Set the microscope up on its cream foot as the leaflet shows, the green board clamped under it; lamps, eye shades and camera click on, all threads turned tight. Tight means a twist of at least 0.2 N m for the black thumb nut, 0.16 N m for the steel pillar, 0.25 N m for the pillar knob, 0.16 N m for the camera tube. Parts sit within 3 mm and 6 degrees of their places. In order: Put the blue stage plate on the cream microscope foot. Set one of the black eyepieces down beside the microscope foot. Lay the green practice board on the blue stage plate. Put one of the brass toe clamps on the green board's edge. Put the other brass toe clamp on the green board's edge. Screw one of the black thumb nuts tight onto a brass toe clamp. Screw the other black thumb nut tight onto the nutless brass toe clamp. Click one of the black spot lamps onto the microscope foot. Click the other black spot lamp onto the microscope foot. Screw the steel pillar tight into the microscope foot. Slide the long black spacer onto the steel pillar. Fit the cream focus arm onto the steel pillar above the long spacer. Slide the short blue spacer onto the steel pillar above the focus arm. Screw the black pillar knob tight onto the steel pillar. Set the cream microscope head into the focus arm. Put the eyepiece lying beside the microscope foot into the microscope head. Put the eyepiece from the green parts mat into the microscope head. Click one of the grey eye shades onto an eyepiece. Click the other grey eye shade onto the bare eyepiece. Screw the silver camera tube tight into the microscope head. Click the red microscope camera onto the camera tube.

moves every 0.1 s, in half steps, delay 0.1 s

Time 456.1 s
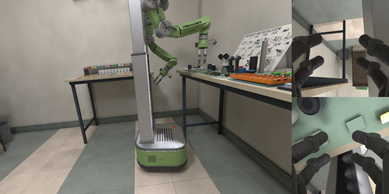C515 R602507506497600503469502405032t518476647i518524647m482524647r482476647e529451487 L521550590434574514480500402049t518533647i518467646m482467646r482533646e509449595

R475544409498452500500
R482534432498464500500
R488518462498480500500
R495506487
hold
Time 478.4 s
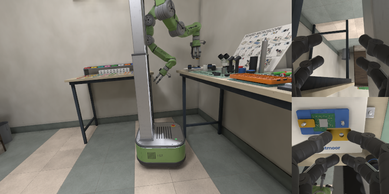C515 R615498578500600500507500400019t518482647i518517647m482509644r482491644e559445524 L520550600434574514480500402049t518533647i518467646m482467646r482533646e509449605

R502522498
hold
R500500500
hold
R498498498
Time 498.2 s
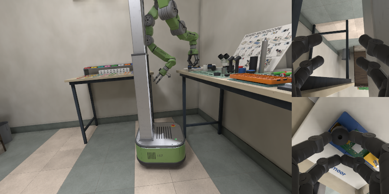C515 R614515595500600500565500424020t518482647i518518647m482507643r482493643e565441536 L520550600435574514480500402049t518533647i518467646m482467646r482533646e508450605

R493500516500612500500t500504499i500494498m500505502r500495502
R495498515502612500500t500503499i500495498m500505502r500494502
R499498515502612500500i500494498r500496501
R503500514500612502500i500493498m500501500r500499500
R507500513500612502500t500505498i500492497m500498499r500502499
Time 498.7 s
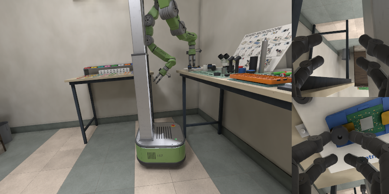C515 R613515600500600501467501406022t518481647i518519647m482513645r482488645e565441539 L520550600435574514480500402049t518533647i518467646m482467646r482533646e508450605

R511498512500612500500t500507497i500489496m500495498r500505498
R512498510500610500500t500508497i500488496m500494498r500506498
R513500505500610500500t500510496i500486495m500493497r500507497
R515498503500612500500i500485495
R516498499500612500500i500486495m500497499r500503499
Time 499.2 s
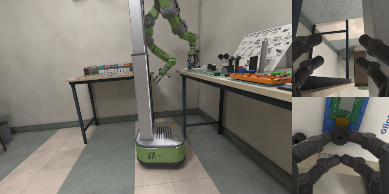C515 R617516603500600501402500480020t518482646i518518646m482507643r482493642e569438543 L520550600435574514480500402049t518533647i518467646m482467646r482533646e508450605

R515498495500612500500t501509497i500487496m500499500r500502500
R515498493500612500500
R512500489500612500500t500508498i500488496r500501500
R509498486500612500500t500507498i500489496m500501500r500499500
R507498484500612500500t500506498i500491497
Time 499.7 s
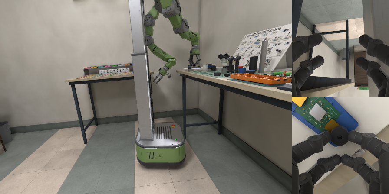C515 R621515601500600501433499574020t518481647i518518646m482507643r482494643e572437544 L520550600434574514480500402049t518533647i518467646m482467646r482533646e508450605

R505500483500612500500t500506498i500493498m500503501r500497501
R500500482500612500500t500505498i500494498m500504501r500496501
R498500480500612500500
R494500481500612500500i500493498m500501501r500499501
R491500484500610500500t500508497i500489496m500496499r500504499
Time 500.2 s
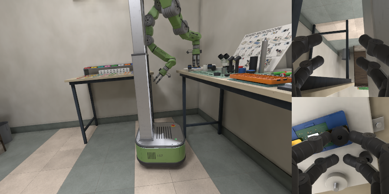C515 R622516597500600500530500595021t518481646i518518647m482511644r482489644e571440540 L520550600434574514480500402049t518533647i518467646m482467646r482533646e508450605

R487500486500610500500t501510496i500485494m500493497r500507497
R487498488500604500500m500493497r500507497
R490498492500566500500i500485495
R495498497500524500500t500510497i500486495m500497499r500503499
hold
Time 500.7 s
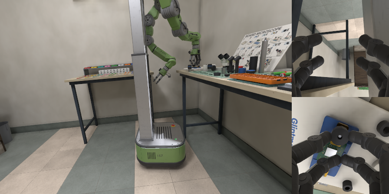C515 R620516594500600500590500544020t519482646i518518646m482507643r482494642e568443537 L520550600434574514480500402049t518533647i518467646m482467646r482533646e508450605

Rt500509498i500487496m500498500r500502500
Rt500508497m500499500r500501500
Rt500507498i500489497m500501501r500499501
R500500500500494500500t500504499i500495499
R500500500500484500500t500501500i500500499m500500499r500500499
R503500504500456500500t500499499i500501499m500500499r500500499
R507500507500422500500t500498500i500501500m500501500r500499500
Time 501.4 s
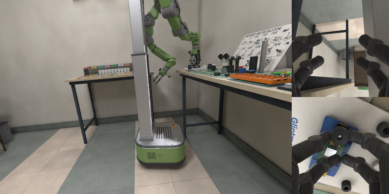C515 R620516594500600500587500549022t518481647i518519647m482508644r482493644e568443537 L520550600434574514480500402049t518533647i518467646m482467646r482533646e508450605

R510498510500398500500t500498500i500501500m500502500r500498500
R509498513502392500500t500497500i500502500m500503500r500497500
R503498514502392500500i500503500m500505500r500495500
R499498515500390500500i500501500
R497498515500390500500t500501500m500507502r500492502
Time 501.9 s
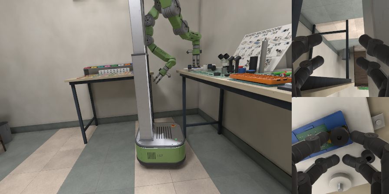C515 R622516597500600501518500598028t518477647i518522646m482511643r482490643e571439541 L520550600434574514480500402049t518533647i518467646m482467646r482533646e508450605

R495498515500392500500t500501500m500508503r500491503
R490498512502390498500i500501500m500507503r500492503
R488496511502390498500i500501500m500505502r500494502
R485498507500392500500m500503501
R483498506500392500500
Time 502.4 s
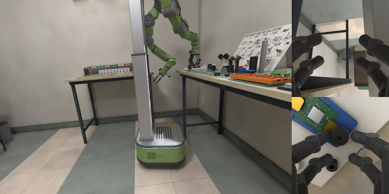C515 R621515602500600501425500566029t518478647i518522647m482520646r482480646e571437543 L520550600434574514480500402049t518533647i518467646m482467646r482533646e508450605

R482500502500390500500
R482500500500390500500m500501500
R483498495500390500500
R484498493500392500500
R486498491502392500500
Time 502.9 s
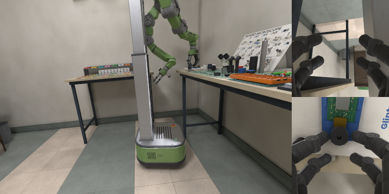C515 R616515602500600500408500462029t518478647i518523647m482522647r482478647e568438543 L520550600434574514480500402049t518533647i518467646m482467646r482533646e508450605

R485500487502390500500
R489500484500390498500
R493498483500392498500
R494498483500392500500
R498500482500390500500
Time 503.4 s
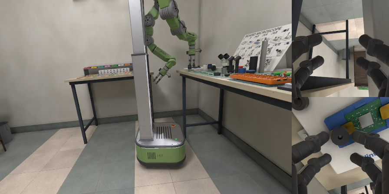C515 R613515599500600501483501401029t518478647i518523647m482522647r482478647e565441538 L520550600434574514480500402049t518533647i518467646m482467646r482533646e508450605

R503500483500390500500
R507500482500390500500
R509500484500390500500
R510498488500390500500
R512498489500390500500
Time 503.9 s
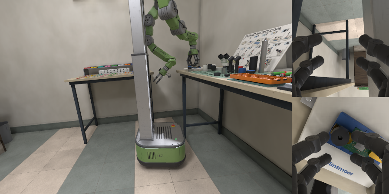C515 R614516595500600501568501427029t518478647i518523647m482522647r482478647e565440537 L520550600434574514480500402049t518533647i518467646m482467646r482533646e508450605

R514500491500392500500
R511498496500416498500e506500501 Le500498500
R504498497500458500500
hold
R500498498
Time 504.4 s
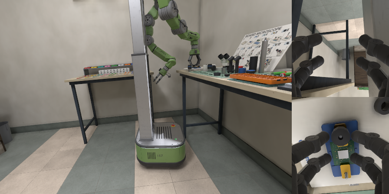C515 R617516594500600500600500498029t518478647i518523647m482522647r482478647e567439537 L520550600435574514480500402049t518533647i518467646m482467646r482533646e508449605

hold
Rt500505500i500495500m500495500r500505500
hold
Ri500495500
Rt500502499i500496499m500497499r500503499
Rt500506498i500491497m500492497r500508497
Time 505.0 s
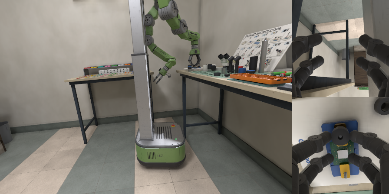C515 R617515594500600500600500498023t518481647i518520647m482518646r482483646e567439537 L520550600434574514480500402049t518533647i518467646m482467646r482533646e508449605

Rt500510496i500485494m500487495r500513495
R496500499500524500500
R488500500500568500500t500511496i500484495m500491497r500508497
R484498503502600500500i500486495m500497499r500503499
R485498507502610500500t500510497i500487496m500499500r500501500
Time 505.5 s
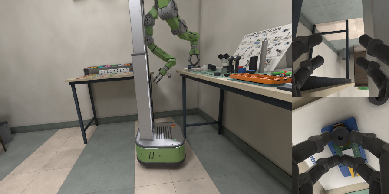C515 R616516594500600500594501466020t518482646i518519646m482507642r482493642e566440536 L520550600434574514480500402049t518533647i518467646m482467646r482533646e508449605

R486498509500612500500t500508497i500489496m500501500r500500501
R488498513500612500500t500507498i500490497m500502501r500498501
R493500514500612500500t500506498i500493498m500504501r500497501
R495500515500612500500t500504499i500494499m500504502r500496502
R499498515500612500500i500495499m500505502r500495502
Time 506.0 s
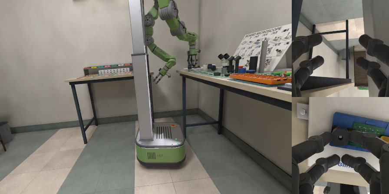C515 R613516597500600501518501402021t518482647i518519646m482509643r482491644e565442537 L520550600434574514480500402049t518533647i518467646m482467646r482533646e508449605

R503498514500612500500
R505500513500612500500t501504499
R508500511500612500500t501503499i500496499m500502501r500498500
R510500508502612500500
R513500505502612500500t500503499r500498500
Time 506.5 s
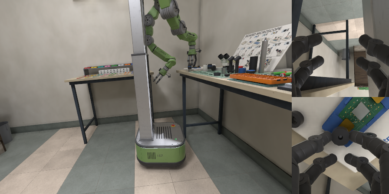C515 R615515601500600500425500434022t519482647i518519647m482514646r482487645e567440541 L520550600435574514480500402049t518533647i518467646m482467646r482533646e508449605

R515500503500612500500r500499500
R515500501500610500500t500504499i500494498m500499499r500501500
R514500497500610500500t500505498i500493498m500498499r500503499
R515500493502612500500t500506498m500497499
R514498491502612500500i500493498r500503499
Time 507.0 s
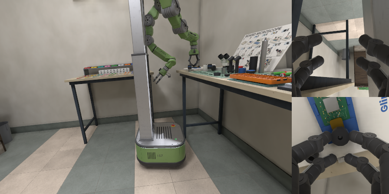C515 R619516602500600500405500531021t518482647i518519647m482513645r482487645e570437544 L520550600434574514480500402049t518533647i518467646m482467646r482533646e508449605

R512498487500612500500i500492497m500498499
R507500486500612500500
R505500485502612500500
R502498481502612500500i500493498m500501500
R500498482500612500500
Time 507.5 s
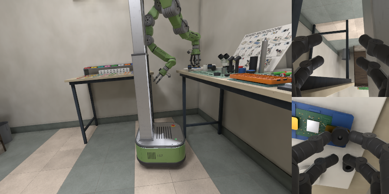C515 R622516599500600500479500598021t518482647i518519646m482511644r482489644e571438542 L520550600434574514480500402049t518533647i518467646m482467646r482533646e508449605

R496500482500612500500m500500501
R493500483500610500500
R489498486500610500500
R487500486500612500500
R488500490502588500500t500504499i500494499m500501500r500498501
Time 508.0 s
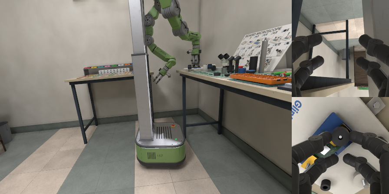C515 R621516595500600500573500568021t518482647i518519647m482511645r482489644e569442538 L520550600434574514480500402049t518533647i518467646m482467646r482533646e508449605

R493500495502544500500i499495499m500503500
R498500498500510500500t500503499i499496499r500497501
Rm500503501r500497501
Ri499497499
R500500498500494500500t500501499i500498499m500501500r500499500
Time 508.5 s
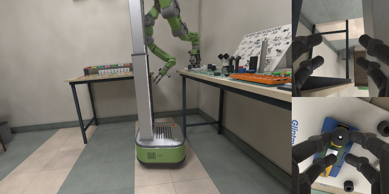C515 R619516594500600500590500544022t518482647i518519647m482514646r482486646e568444537 L520550600434574514480500402049t518533647i518467646m482467646r482533646e508449605

R502498500500482500500t500501500i500500501m500499499r500502499
R505498503500456500500t500499500i500501500m500500499r500501499
R507500507500422500500t500498500i500502500m500501500r500499500
R510500510500400500500t500498500i500502499m500503500r500497500
R509498513500392500500t500497500i500503500m500503500r500496500
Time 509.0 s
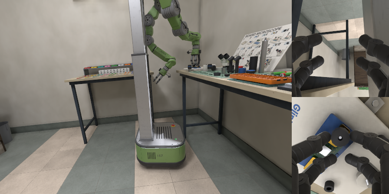C515 R621516595500600500563500577026t518480647i518521647m482514645r482486645e569442538 L520550600435574514480500402049t518533647i518467646m482467646r482533646e508449605

R505498513500390500500i500502500m500505500r500495500
R501498514502390500500i500501500m500505501r500495501
R497498515502390498500m500505501r500495501
R493498514500390498500
R490498512500392500500m500502501
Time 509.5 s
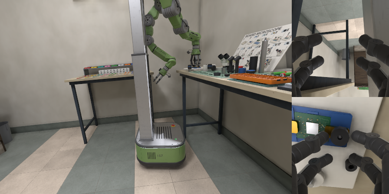C515 R622516600500600500467500594030t518477647i518523647m482521646r482480646e572438542 L520550600434574514480500402049t518533647i518467646m482467646r482533646e508449605

R488498511500390500500
R486498509500390500500r500499501
R485498505500390500500
R482500504500392500500
R482500500500392500500
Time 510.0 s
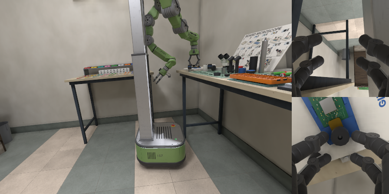C515 R618516603500600500401500512030t518477647i518523647m482522647r482478647e570437544 L520550600434574514480500402049t518533647i518467646m482467646r482533646e508449605

R483498495500390500500
R484498491500390500500
R484498491500392500500
R485500489500390500500
R489500484500390500500
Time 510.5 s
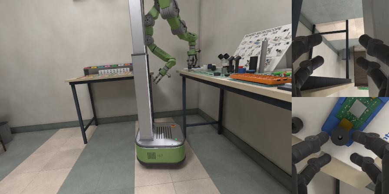C515 R614516601500600500430500428030t518477647i518523647m482522647r482478647e568439542 L520550600434574514480500402049t518533647i518467646m482467646r482533646e508449605

R492500481500390500500
R496498482502390500500
R498498482500390500500
R502500481500392500500
R507500482500392500500
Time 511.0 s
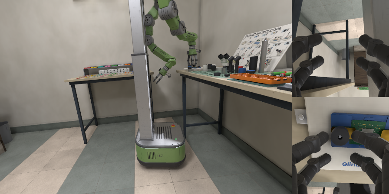C515 R613516597500600500534500406030t518477647i518523647m482522647r482478647e565441537 L520550600434574514480500402049t518533647i518467646m482467646r482533646e508449605

R509500484500390500500
R510498488500390498500
R512500489500390500500
R515498493500390500500
R514496497500414500500
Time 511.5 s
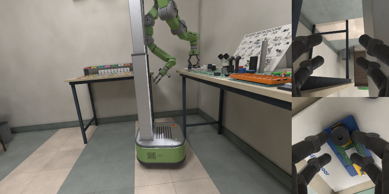C515 R617516594500600500598500480030t518477647i518523647m482522647r482478647e567439536 L520550600434574514480500402049t518533647i518467646m482467646r482533646e508449605

R504500497500458500500
hold
hold
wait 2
Rt500504500i500497500m500497500r500503500
Rt500506500i500495500m500495500r500505500
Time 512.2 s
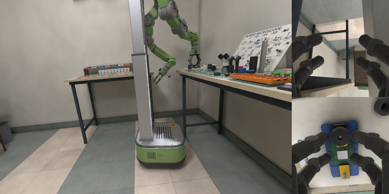C515 R617516594500600500600500498030t518477647i518523647m482522647r482478647e567439537 L520550600434574514480500402049t518533647i518467646m482467646r482533646e508449605

R500498498i500495500r500505500
Rt500503499i500496499m500496499r500504499
Rt500506497i500491497m500492497r500508497
Rt500510496i500487495m500488495r500512495
R498498498500506500500i500487495r500511496
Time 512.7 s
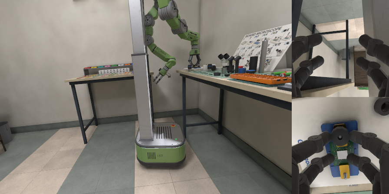C515 R618516594500600500600500498022t518481647i518519647m482516646r482484646e567439537 L520550600434574514480500402049t518533647i518467646m482467646r482533646e508449605

R492498500500546500500t500510496i500487495m500493497
R486498503500588500500m500497499
R485498505500606500500t501508497i500489496m500499500r500501500
R485498507502610500500m500501500r500499500
R488498511502612498500i500490496
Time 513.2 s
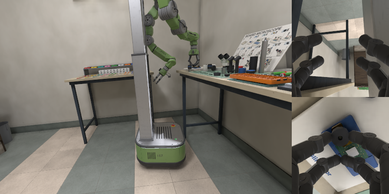C515 R615516594500600500585500448020t518482646i518518646m482507642r482493643e566440537 L520550600434574514480500402049t518533647i518467646m482467646r482533646e508449605

R490498512500612500500t500507497m500501500
R493498514500612500500
R497498515500612500500t500509497i500488496m500498500r500502499
R501498516500612500500t500510497i500487496r500503499
R503498516502610500500t500511496i500486495m500496499r500504499
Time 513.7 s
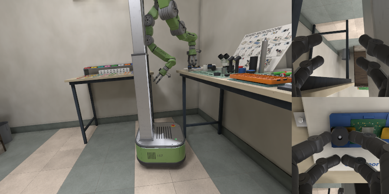C515 R613516598500600500498500400021t518482646i518518646m482508642r482492642e565441539 L520550600434574514480500402049t518533647i518467646m482467646r482533646e508449605

R507498513502612500500
R508498511500610500500
R512498508500612500500t500508497i500488496m500499500r500501500
R513498505500612500500t500507498i500489497m500501501r500499501
R515498503500612500500i500490497m500502501r500498501
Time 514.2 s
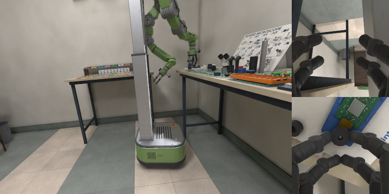C515 R616516602500600500413500450020t518482646i518519646m482507643r482494643e568439542 L520550600434574514480500402049t518533647i518467646m482467646r482533646e508449605

R514498499500612500500t500506499i500491498m500502501r500497501
R515498495500612500500t500505498i500493498m500503501r500496501
R515498493500610500500t500504499i500495499m500505502r500495502
R512500489500610500500t500503499i500496499m500505502r500495502
R510498488500612498500i500497499m500504501
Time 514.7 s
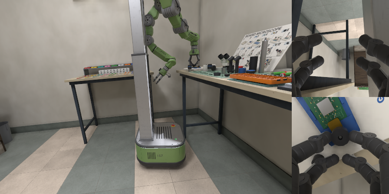C515 R620516602500600500413500549021t518482647i518519647m482511644r482489644e572436544 L520550600434574514480500402049t518533647i518467646m482467646r482533646e508449605

R507498484500612498500
R505500483502612500500m500502500
R502500481502612500500t500504499i500495499m500499500r500500499
R498500482500612500500t501506498i500493498m500497499r500502499
R494500483500612500500i500492498m500496499r500504499
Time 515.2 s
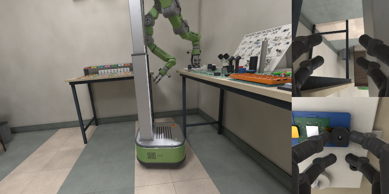C515 R622516598500600500498500600022t518481647i518519647m482515645r482486646e571439541 L520550600434574514480500402049t518533647i518467646m482467646r482533646e508449605

R491500484500612500500i500492497r500503499
R489500486500610500500i500493498
R487500488500604500500t500505498i500494498m500501500r500499500
R490498492500566500500t500504499i500496499m500502501r500498501
R495498497500524500500m500503501r500497501
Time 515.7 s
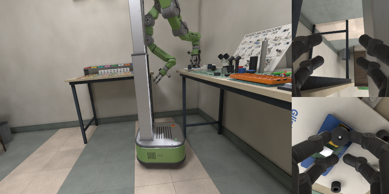C515 R620516594500600500584500555021t519481647i518518647m482511645r482489644e569443538 L520550600434574514480500402049t518533647i518467646m482467646r482533646e508449605

Rt500505498i501494498m500501500r500499500
Ri501494498
R500500498502498500500t500504499i500496499
R500500500502488500500t500501500i500499500
R502498502500472500500t500499500i500501500m500501500r500499500
